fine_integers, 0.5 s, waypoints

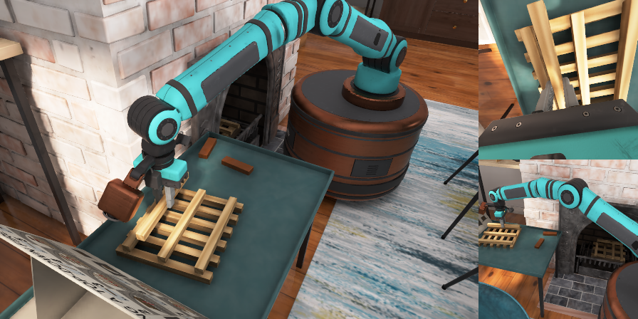R -26 -1080 524, -1 0 -100, 92 39 -1, 19. Base. Camera 481 -1421 1100, -51 62 -60, 76 65 3
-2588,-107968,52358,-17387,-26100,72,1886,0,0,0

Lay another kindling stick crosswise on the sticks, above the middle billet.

-11860,-103904,55092,-17400,-25644,658,987,51,204,0
